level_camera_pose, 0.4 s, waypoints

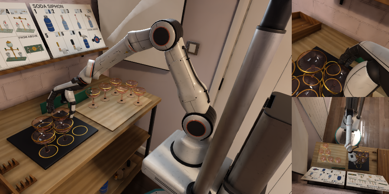R -377 584 767, -11 94 -32, -94 0 33, 95, tips 21 6 177, 34 123 178, 9 122 178, -14 60 81, -32 59 74. Base. Camera 699, 6 50 87, 99 -11 0
R406646442489594468406500533095t500500500i500500500m500500500r500500500l500500500 B500500500

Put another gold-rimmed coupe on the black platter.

R408637444488594468407500536113t500493500i500510500m500512500r500496510l502497510
